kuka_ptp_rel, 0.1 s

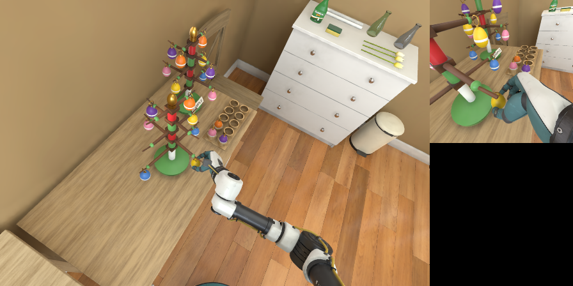R joints -3 40 96 -2 -54 114, 489 -523 88, 65 12 -75, 15 -99 -2, 20, tips 15 22 124, 15 69 126, 6 43 69, -10 41 61, -21 40 55. Torso joints 338. Base. Camera 344 -136 904, 14 -52 -84, -86 -49 16

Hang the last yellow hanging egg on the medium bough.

PTP_REL {A1 2.18, A2 -5.52, A3 0.98, A4 -6.05, A5 -5.04, A6 0.42}
GRIP(4.9)
